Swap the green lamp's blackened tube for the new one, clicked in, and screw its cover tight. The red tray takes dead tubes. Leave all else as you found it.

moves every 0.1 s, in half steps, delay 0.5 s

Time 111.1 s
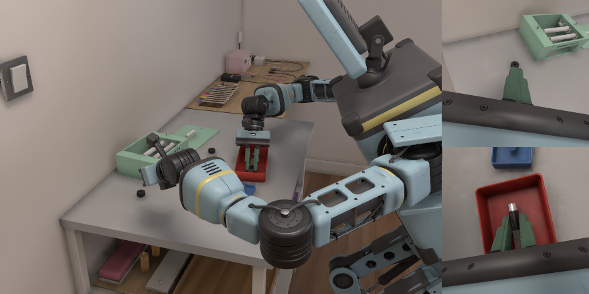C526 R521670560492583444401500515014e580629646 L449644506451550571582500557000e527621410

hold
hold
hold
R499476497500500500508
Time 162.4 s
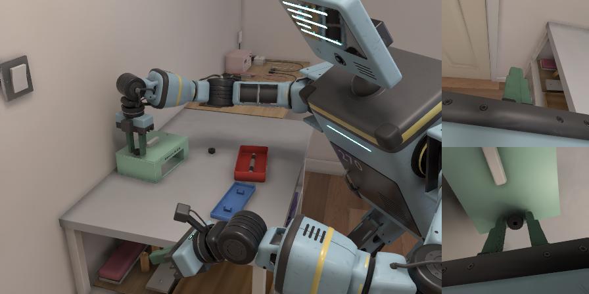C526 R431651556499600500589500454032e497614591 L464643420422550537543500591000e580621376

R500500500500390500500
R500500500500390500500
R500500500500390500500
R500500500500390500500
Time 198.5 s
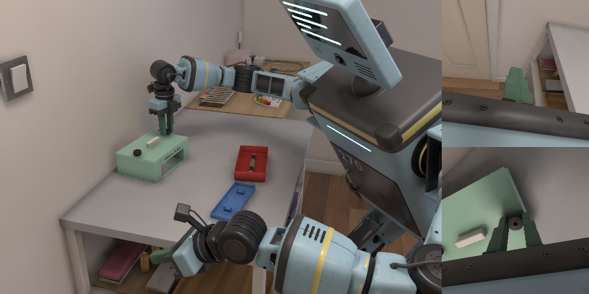C526 R450651596500600500568500573024e520612624 L464643420422550537543500590000e580621376

R501504498500604500500e498498499
R501502498500596500500
R501500498500560500500
R499496497501522498500
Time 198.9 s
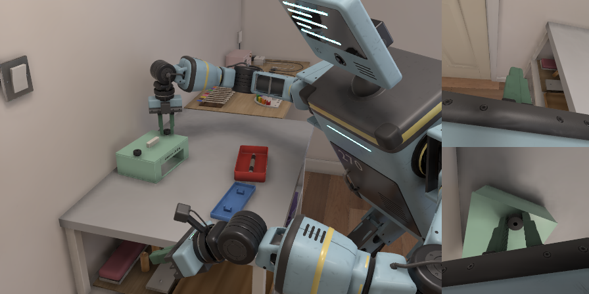C526 R450651596500600500600500496024e520612624 L464643420422550537543500590000e580621376

hold
hold
R498498499499490502510
R498500499499472502508
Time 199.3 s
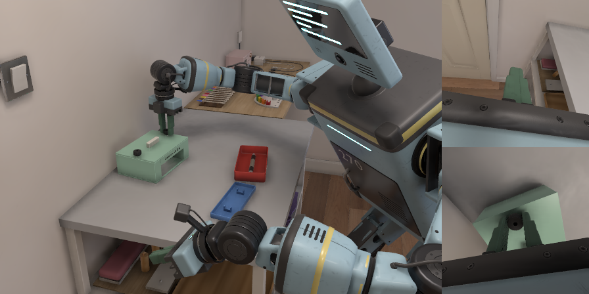C526 R450651596500600500578500437024e520612624 L464643420422550537543500591000e580620376

R499502502498438499500
R499502502499408497500
R500500500500394500500
R500500500500390500500
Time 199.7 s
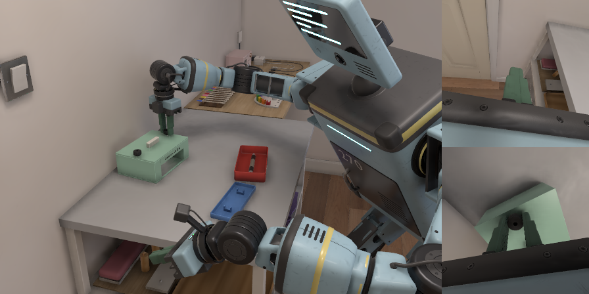C526 R450651596500600500577500437024e520612624 L464643420422550537543500590000e580620376

R500500500500390500500e503490503
R500500500500390500500
R500498500500390500500
R500500500498390499500
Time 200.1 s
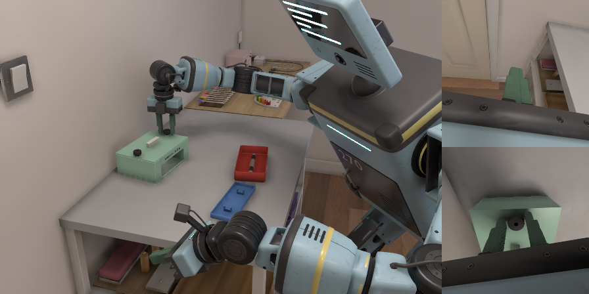C526 R450652596500600500599499484032e520613624 L464643420422550537543500590000e580620376

R500500500498390499500
R500500500500390500500
R500500500500390500500
R500500500500390500500
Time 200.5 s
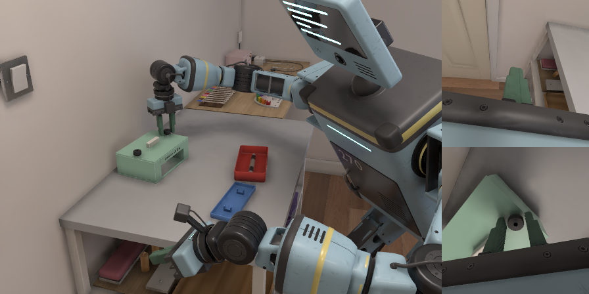C526 R450652596500600500571500570032e520611624 L464643420422550537543500590000e580620376

R500500500500390500500
R500500500498390499500
R500500500498390499500
R500500500500390500500
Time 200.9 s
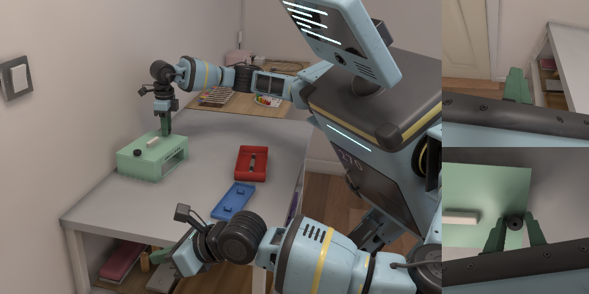C526 R450652596500600500495500600032e520612624 L464643420422550537543500590000e580620376

R500500500500390500500
R500500500500390500500e498494499
R500500500500390500500
R500500500498390499500
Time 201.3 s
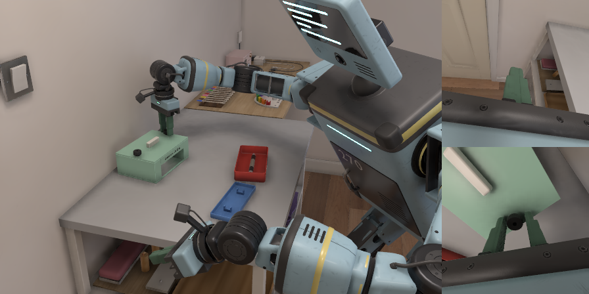C526 R450652596500600500430500571032e520612624 L464643420422550537543500590000e580620376

R500502500498390499500
R500500500500390500500
R500500500500390500500
R500500500500390500500
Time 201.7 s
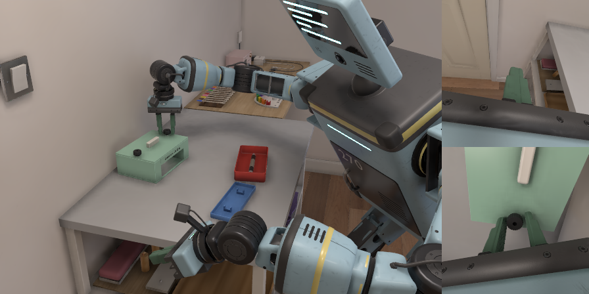C526 R450651596500600500400500496032e520612624 L464642420422550537543500591000e580620376

R500500500500390500500
R500500500500398500500e501494503
R500500500501436498500
hold
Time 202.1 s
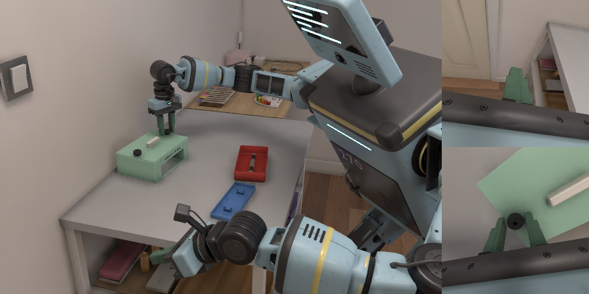C526 R450652596500600500444500417032e520612624 L464643420422550537543500590000e580620376

hold
hold
R500500500500512500468
R500500500499528502500
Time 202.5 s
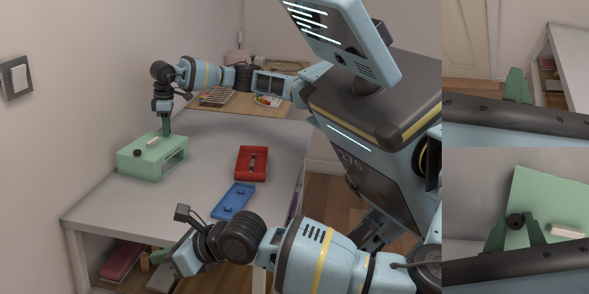C526 R450652596500600500507500400032e520611625 L464643420422550537543500590000e580620376

R500500500499560502500
R499500502500592500500
R500500500500608500500
R500500500502610501500
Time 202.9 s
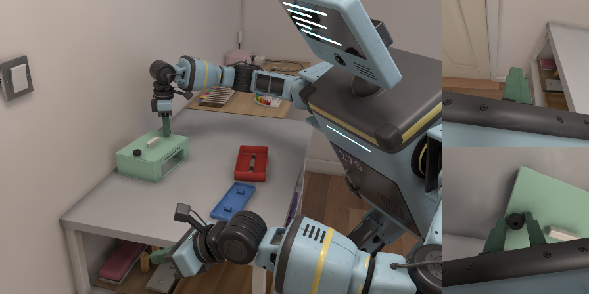C526 R450652596501600500509500400032e520611624 L464643420422550537543500590000e580621376

R500500500502610501500
R500500500502610501500
R500500500502610501500e500496500
R500500500502610501500
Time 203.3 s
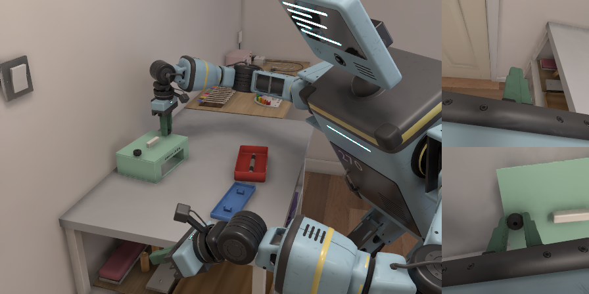C526 R450652596500600500458500409025e520611624 L464643420422550537543500591000e580621376

R500500500502610501500
R500500500502610501500
R500500500500610500500
R498500499500610500500
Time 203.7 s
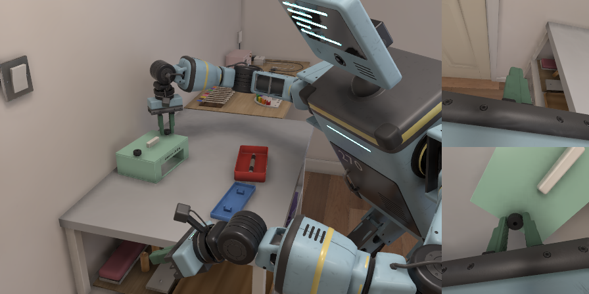C526 R450652596500600500404500471025e520612624 L464643420422550537543500590000e580621376

R498500499502610501500
R497500501502610501500e498494499
R497500501502610501500
R497500501502612501500
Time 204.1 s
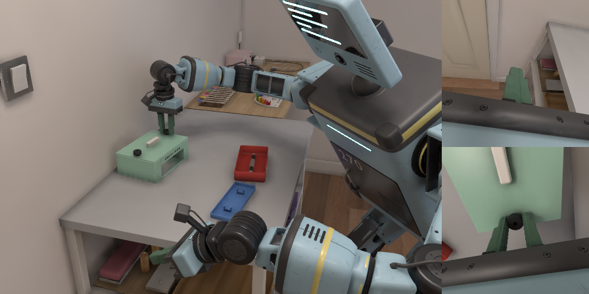C526 R450652596500600500414500551025e520612624 L464643420422550537543500590000e580620376

R497500501502610501500
R497500501502610501500
R497500501502610501500
R499498502503610499500
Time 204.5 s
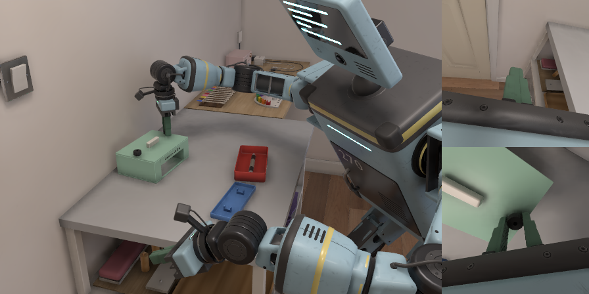C526 R450652596500600499480501598025e520612624 L464643420422550537543500590000e580620376

R499498502503610499500
R499498502503612499500
R500498500503610499500e500494500
R500498500503610499500
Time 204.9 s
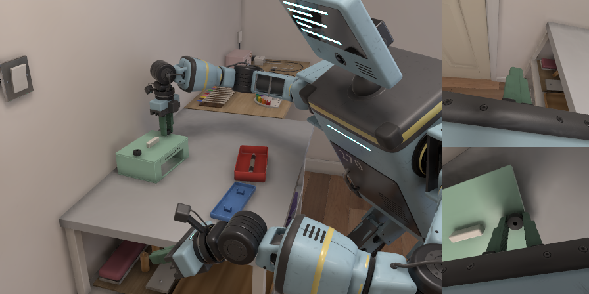C526 R450652596500600499559501581025e520612624 L464643420422550537543500590000e580620376

R500498500503610499500
R500498500500604500500
R500498500500564500500
R500498500500522500500
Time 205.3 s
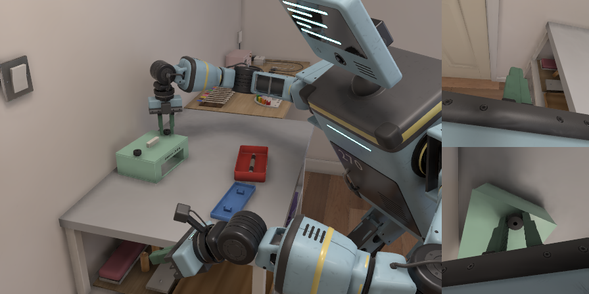C526 R450652596500600499599500510025e520612624 L464643420422550537543500590000e580620376

hold
hold
R499500502500488500510
R499500502500472500507
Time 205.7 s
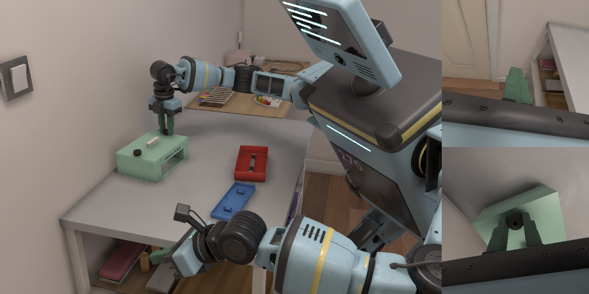C526 R450652596500600500579500438025e520612624 L464643420422550537543500590000e580621376

R499500502500440500500
R500502500500408500500
R502502501500392500500
R500500500500390500500
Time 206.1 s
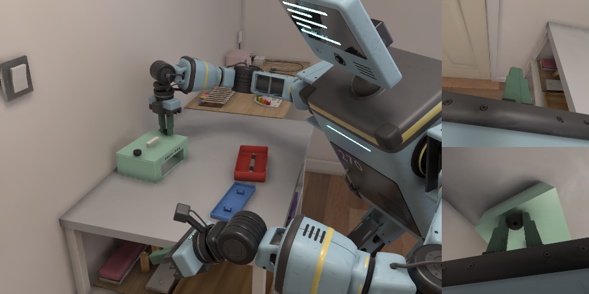C526 R450652596500600500577500436025e520612624 L464643420422550537543500590000e580621376

R500500500500390500500
R500500500500390500500
R500500500500390500500e498496499
R500500500500390500500
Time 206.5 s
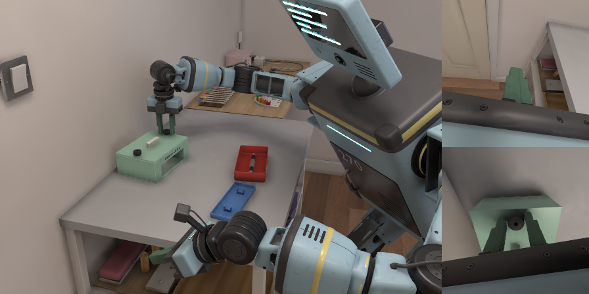C526 R450652596500600500599500484032e520612624 L464643420422550537543500590000e580621376

R500500500500390500500
R500500500501390498500
R500500500498390499500
R500500500498390499500
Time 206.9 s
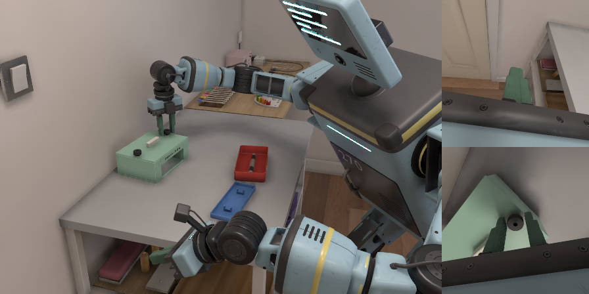C526 R450652596500600500571500570032e520612624 L464643420422550537543500590000e580620376

R500500500500390500500e503490503
R500500500500390500500
R500498500498390499500
R500500500498390499500
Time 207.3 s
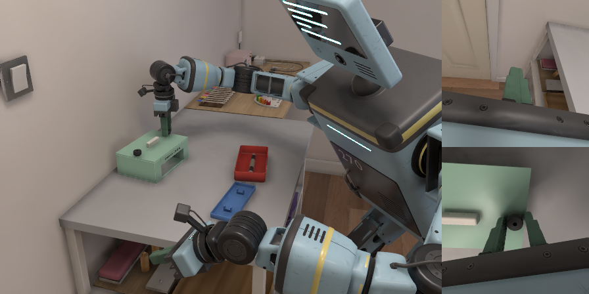C526 R450652596500600500506500600032e520612624 L464643420422550537543500590000e580620376

R500500500500390500500
R500500500500390500500
R500500500500390500500
R500500500498390499500
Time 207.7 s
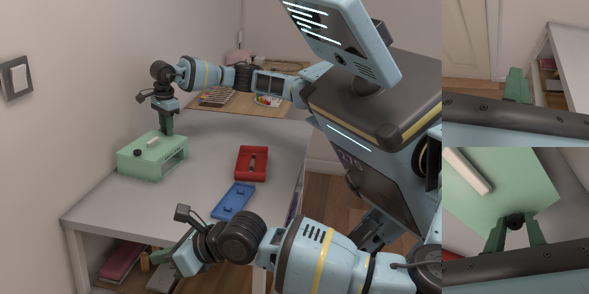C526 R450652596500600500430500572032e520611624 L464643420422550537543500590000e580621376

R500500500498390499500
R500502500500390500500
R500502500500390500500
R500500500500390500500
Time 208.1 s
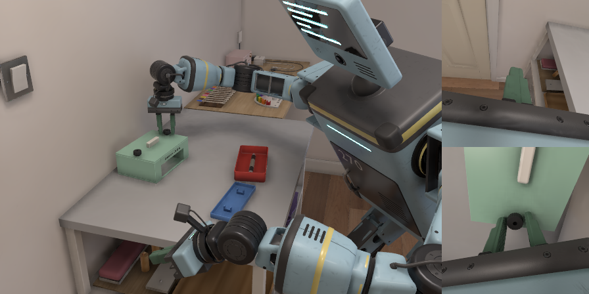C526 R450652596500600500400500497032e520611624 L464643420422550537543500590000e580620376

R500498500500390500500
R500498500500398500500e498494499
R500500500500436500500
hold
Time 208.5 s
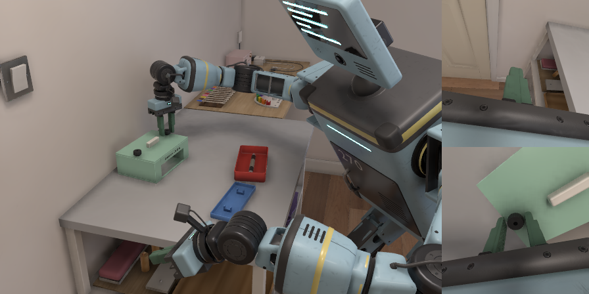C526 R450652596500600500435500424032e520612625 L464643420422550537543500590000e580620376

hold
R500500500501500498500
hold
R501500498500500500500
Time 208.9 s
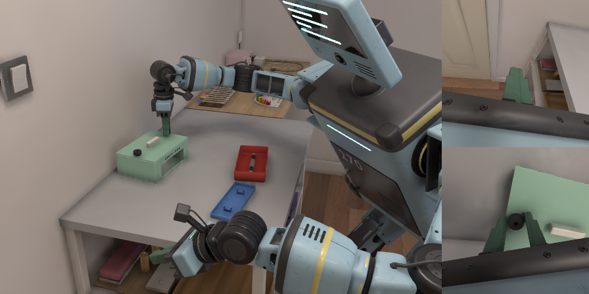C526 R450652596500600500506500400032e520611625 L464643420422550537543500591000e580620376

R500500500
R500500500500502500468
R500500500500512500500
R500500500500526500500
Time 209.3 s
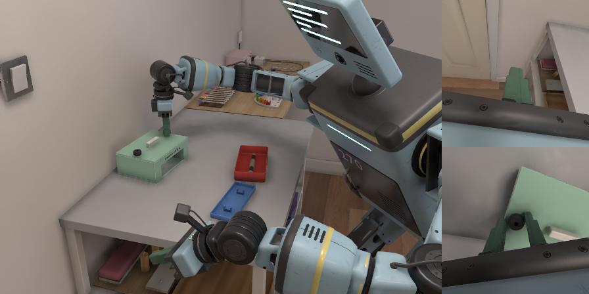C526 R450652596501600500510500401032e520611624 L464643420422550537543500591000e580620376

R499500502500560500500
R499500502500594500500
R499500502502608501500
R499500502502610501500
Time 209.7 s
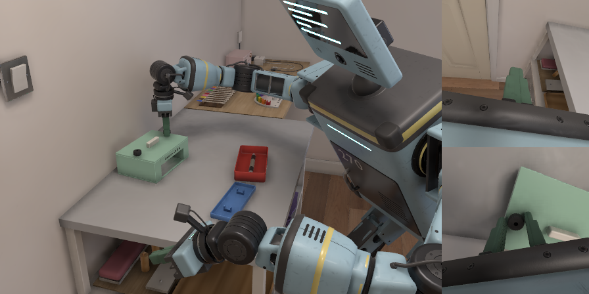C526 R450652596500600500509500400025e520611624 L464643420422550537543500590000e580620376

R499500502502610501500
R499500502502610501500e498496499
R499500502502610501500
R499500502502612501500
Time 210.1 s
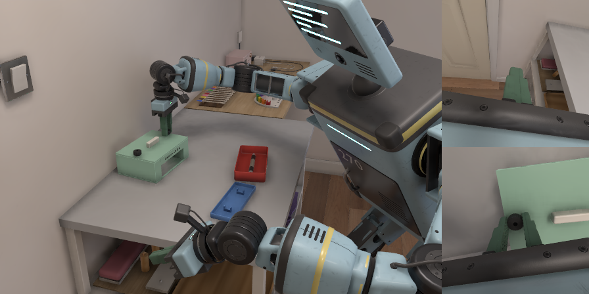C526 R450652596501600500448500414024e520612624 L464643420422550537543500590000e580620376

R499500502503612499500
R499500502503610499500
R499500502503610499500
R499500502503610499500e498494499
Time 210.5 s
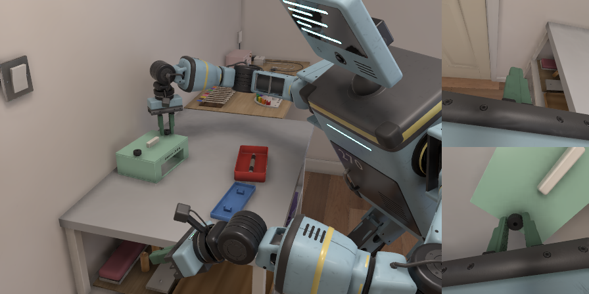C526 R450652596500600499402500481024e520611624 L464643420422550537543500591000e580620376

R499500502503610499500
R499500502502610501500
R499500502502610501500
R499500502502610501500
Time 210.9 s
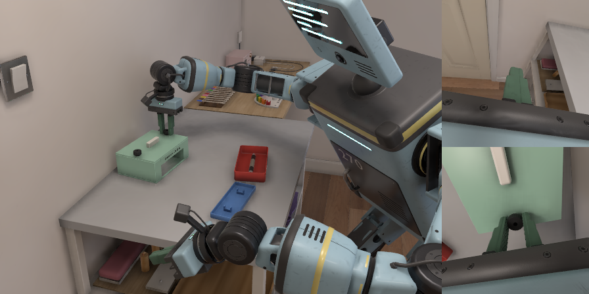C526 R450652596500600499414500551024e520612624 L464643420422550537543500590000e580620376

R499500502502610501500
R499498502503610499500
R500498500503610499500
R500498500502610501500
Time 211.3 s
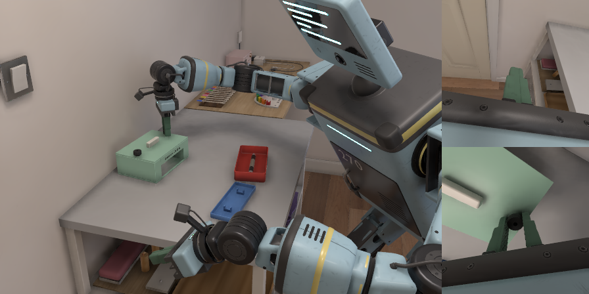C526 R450652596500600499480501598024e520611624 L464643420422550537543500590000e580620376

R500498500502610501500
R500498500503610499500e500494500
R500498500503610499500
R500498500503610499500
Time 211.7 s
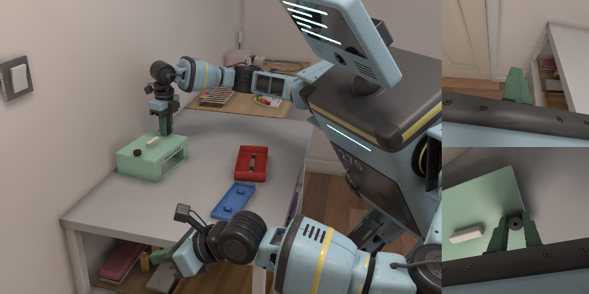C526 R450652596500600499559501581024e520612624 L464643420422550537543500590000e580620376

R500498500503610499500
R500498500500604500500
R500498500500564500500
R500498500500522500500
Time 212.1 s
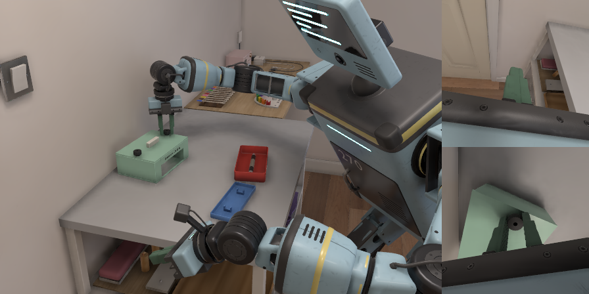C526 R450652596500600499600500500024e520612625 L464643420422550537543500590000e580621376

hold
hold
R500500500500490500510
R499500502500472500508
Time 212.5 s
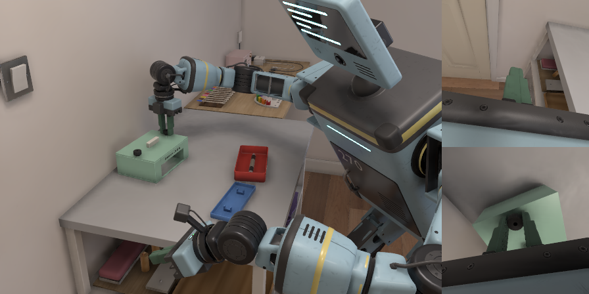C526 R450652596500600500579500438024e520612624 L464643420422550537543500590000e580621376

R499500502500438500500
R500502500500406500500
R501502498500394500500
R500500500500390500500
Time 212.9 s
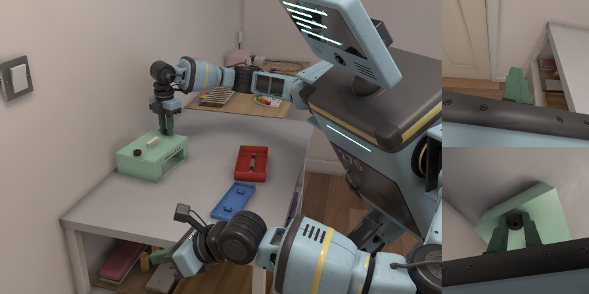C526 R450652596500600500577500436024e520612624 L464643420422550537543500590000e580621376

R500498500500390500500
R500500500500390500500
R500500500500390500500e498494499
R500500500501390498500
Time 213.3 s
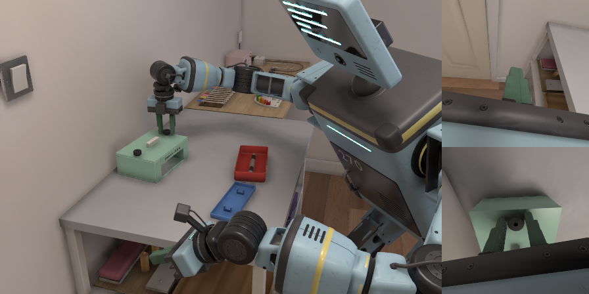C526 R450652596500600500599500484032e520612624 L464643420422550537543500590000e580621376

R500500500498390499500
R500502500498390499500
R499500502500390500500
R500500500500390500500
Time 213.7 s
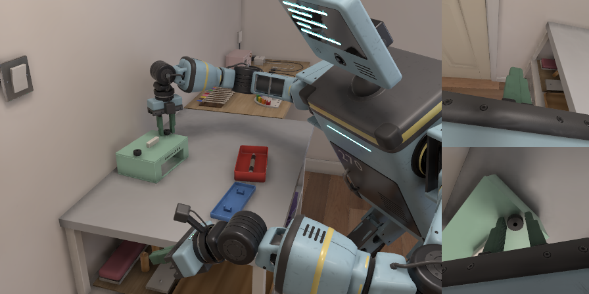C526 R450652596500600500578500562032e520613624 L464643420422550537543500590000e580621376

R501500498498390499500
R500500500498390499500
R500500500500390500500e503492503
R500500500500390500500
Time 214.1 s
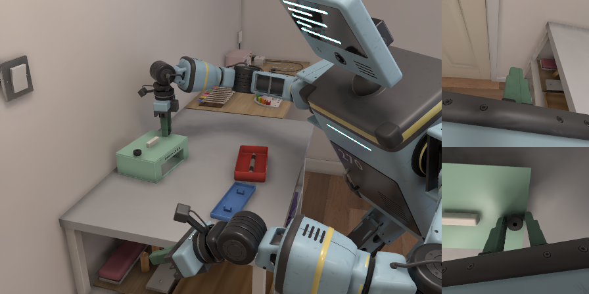C526 R450652596500600500507500600032e520612624 L464643420422550537543500590000e580620376

R500498500500390500500
R500500500498390499500
R500500500498390499500
R500500500500390500500
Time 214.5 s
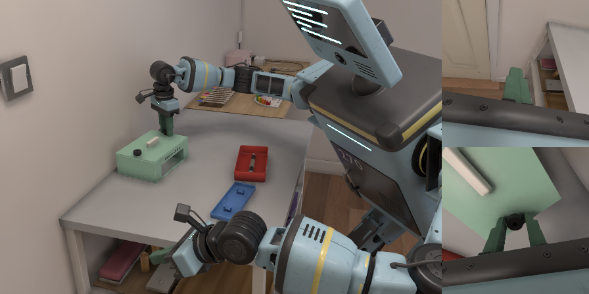C526 R450652596500600500430500572032e520612624 L464643420422550537543500590000e580620376

R500500500500390500500
R500500500500390500500
R500500500500390500500
R500500500500392500500
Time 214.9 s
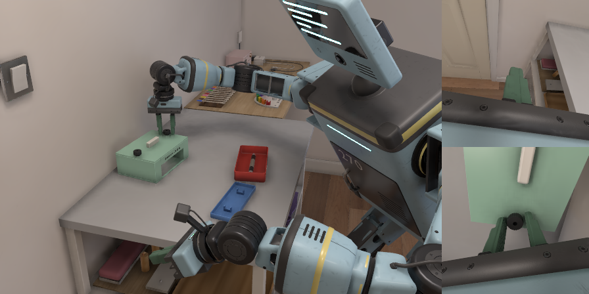C526 R450652596500600500400500497032e520611624 L464643420422550537543500590000e580620376

R500500500499390497500
R500500500499398497500e500492500
R500500500500436500500
hold
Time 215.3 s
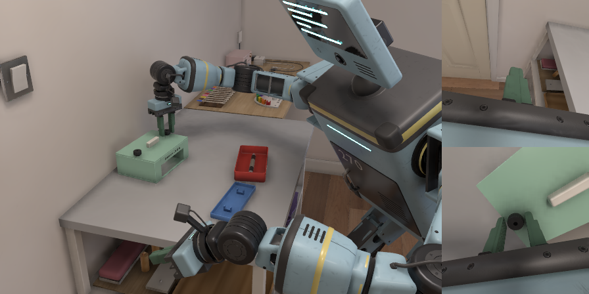C526 R450652596500600500444500417032e520612624 L464643420422550537543500590000e580620376

R500500500500496500500
R500500500
hold
R500500500500504500468
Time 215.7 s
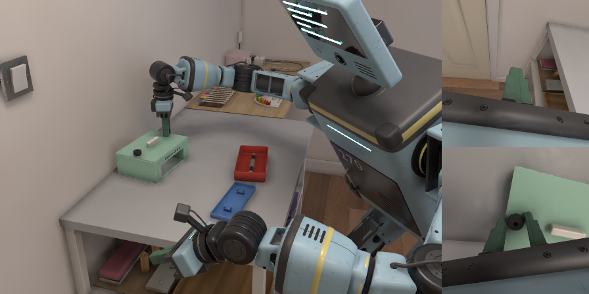C526 R450652596500600500506500400032e520611624 L464643420422550537543500590000e580620376

R500500500500512500500
R500500500500526500500
R499500502500560500500
R499500502502594501500
R500500500502608501500
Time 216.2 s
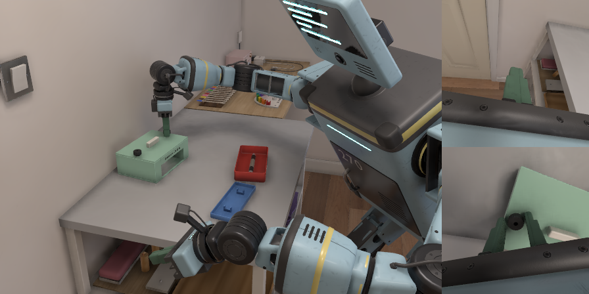C526 R450652596500600500510500401032e520611625 L464643420422550537543500590000e580620376

R500500500502610501500
R500500500502610501500
R499500502502610501500
R499500502502610501500
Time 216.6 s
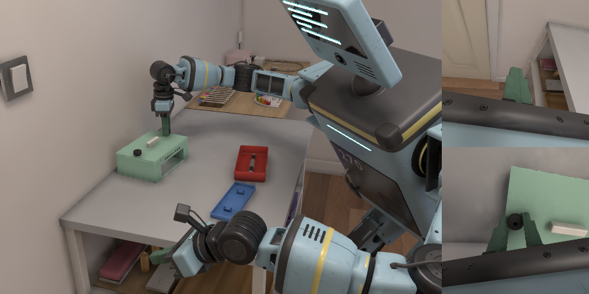C526 R450652596500600499486500401025e520611624 L464643420422550537543500590000e580620376

R499500502502610501500
R499500502503610499500e502496501
R499500502503610499500
R499500502502610501500
